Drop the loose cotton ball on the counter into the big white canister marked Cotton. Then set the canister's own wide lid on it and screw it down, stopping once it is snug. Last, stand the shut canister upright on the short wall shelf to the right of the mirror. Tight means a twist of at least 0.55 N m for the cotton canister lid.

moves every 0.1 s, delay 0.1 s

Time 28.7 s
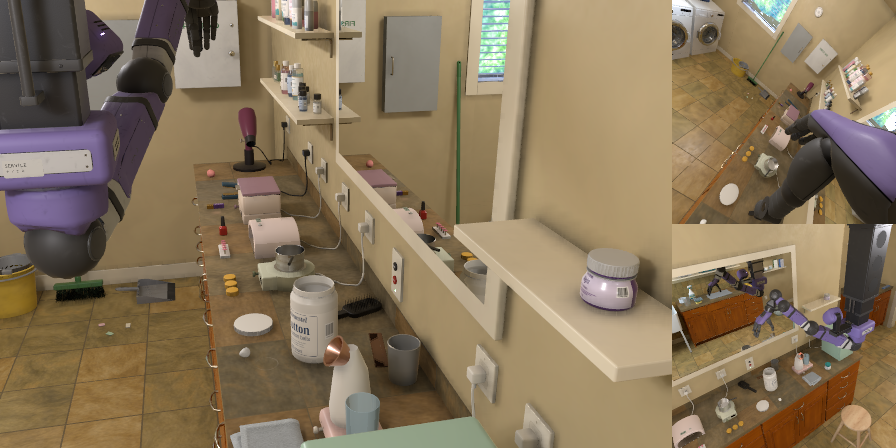C520 R422540645500600500478500597093t515490622i521603619m504605623r487605619l472601598e412549570

hold
Rm500499500
Ri498500500m500485501r500493502l500498501
Ri496500500m500461494r500464501l501481507
Ri495500500m501443477r501442485l504457503
Rm502450466r503440464l509440482
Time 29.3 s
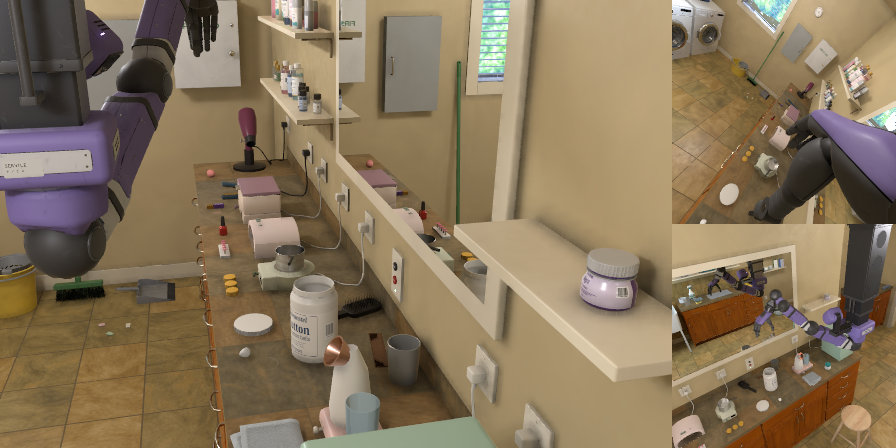C520 R422540645500600500478500597079t515490622i517603619m504565617r487569620l473580605e412549570

Rm502472471r504463462l509453467
Rr503485473
Rm501497494l502495488
Rt500501500i500499500r500499495l502498494
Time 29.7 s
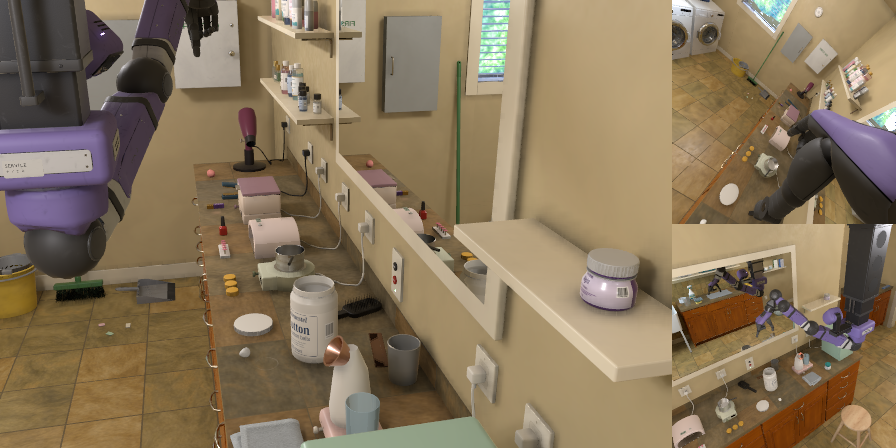C520 R422540645500600500478500597065t515490622i516603619m506537588r491532581l481534574e412549570

R504508507501503501500t500509500i499492502m500499499r500500497
R509521517504507502500t500512500i499490503
R513535522505510503500t500511500
R514545523506512504500t500511500i500493502
